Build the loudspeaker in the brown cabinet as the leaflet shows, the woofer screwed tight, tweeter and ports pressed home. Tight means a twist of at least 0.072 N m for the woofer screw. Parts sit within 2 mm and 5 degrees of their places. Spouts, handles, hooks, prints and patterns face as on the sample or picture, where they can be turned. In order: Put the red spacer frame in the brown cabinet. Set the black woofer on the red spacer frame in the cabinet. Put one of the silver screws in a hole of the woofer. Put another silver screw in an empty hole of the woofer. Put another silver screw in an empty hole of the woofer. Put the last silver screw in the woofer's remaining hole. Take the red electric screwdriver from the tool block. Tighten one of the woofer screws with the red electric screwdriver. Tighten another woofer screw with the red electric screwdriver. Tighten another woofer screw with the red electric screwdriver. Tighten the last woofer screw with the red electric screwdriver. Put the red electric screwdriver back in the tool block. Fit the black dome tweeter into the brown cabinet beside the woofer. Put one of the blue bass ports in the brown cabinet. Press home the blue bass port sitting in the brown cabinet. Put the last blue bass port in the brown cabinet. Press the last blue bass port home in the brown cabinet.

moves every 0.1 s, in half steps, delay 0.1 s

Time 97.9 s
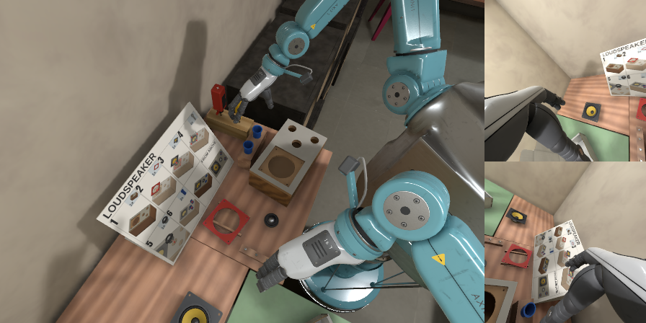C559 R507647382500600500409500458096t515488623i521606624m504606625e578550409 L519615272500600500591500542096t515512623i521394624m504394625e581582222

hold
B500500497
B501498488
B502496476
B503494464
B504493454
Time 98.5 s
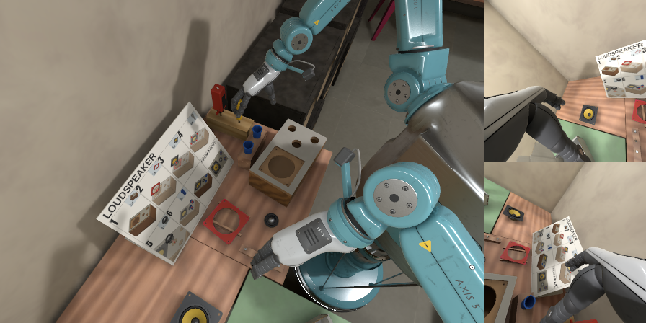C559 R510647388500600500407500463096t515488623i521606624m504606625e581550412 L517615278500600500593500537096t515512623i521394624m504394625e577582224

B504492445
B504490437
B505489431
B506489426
B506488423
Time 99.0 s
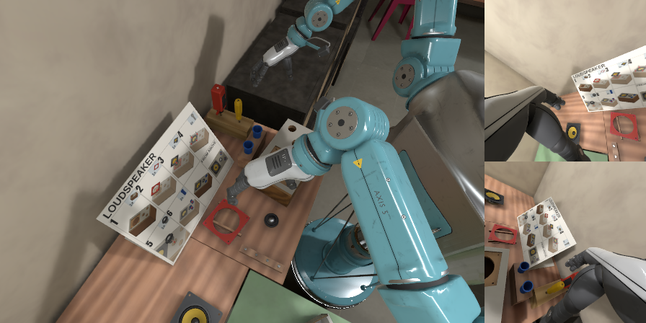C559 R527647418500600500401500485096t515488623i521606624m504606625e600550424 L508615309500600500599500515096t515512623i521394624m504394625e556582241

B505488423
B505488424
B505489427
B505490432
B505491439
